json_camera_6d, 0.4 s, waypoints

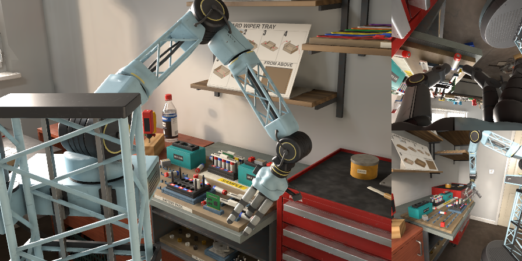R 188 257 1489, -36 75 56, -51 34 -79, 26, tips 0 -26 175, 30 124 157, 0 23 178, -30 122 159. Base. Camera 1633, -4 -95 -31
{"arm": {"position": [0.188, 0.257, 1.489], "rotation": [0.782, 0.567, -0.259, -0.510, 0.344, -0.788], "gripper": 0.026, "thumb": [0.000, -0.026, 0.175], "index": [0.030, 0.124, 0.157], "middle": [0.000, 0.023, 0.178], "ring": [-0.030, 0.122, 0.159]}, "base": [0.000, 0.000, 0.000]}

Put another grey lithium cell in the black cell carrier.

{"arm": {"position": [0.192, 0.264, 1.488], "rotation": [0.627, 0.687, -0.368, -0.682, 0.255, -0.685], "gripper": 0.026, "thumb": [0.000, -0.026, 0.176], "index": [0.030, 0.125, 0.157], "middle": [0.000, 0.024, 0.178], "ring": [-0.030, 0.126, 0.156]}, "base": [0.000, 0.000, 0.000]}
